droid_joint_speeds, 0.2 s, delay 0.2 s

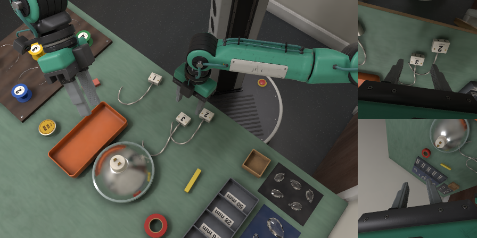R joints 18 127 -54 136 57 -3 -20, 400 -475 1201, 65 19 -74, -76 26 -60, 37. L joints 50 -13 -103 91 38 -82 64, 293 -254 923, 17 -18 -97, 72 69 0, 59. Torso joints 837. Camera 710 -331 1776, -40 4 -92, 15 99 -2

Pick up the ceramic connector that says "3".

[0.00, 0.00, 0.00, 0.00, 0.00, 0.00, 0.00, 0.66, -0.07, -0.05, -0.06, -0.25, -0.03, 0.15, -0.13, 0.46, 0.000]
